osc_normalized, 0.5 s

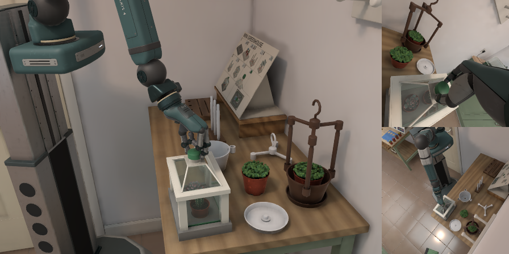R 532 -227 201, 1 -1 -100, 89 -46 1, 19, tips 16 23 124, 14 70 125, 7 45 64. Base. Camera 679 -990 652, -18 88 -43, 98 17 -5

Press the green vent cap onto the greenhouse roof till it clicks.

[0.000, 0.004, 0.054, 0.000, 0.000, 0.000, 0.92, -0.004, 0.006, 0.003, 0.000, 0.000, 0.000, 0.000, 0.000, -0.007, 0.000, 0.000, 0.000]
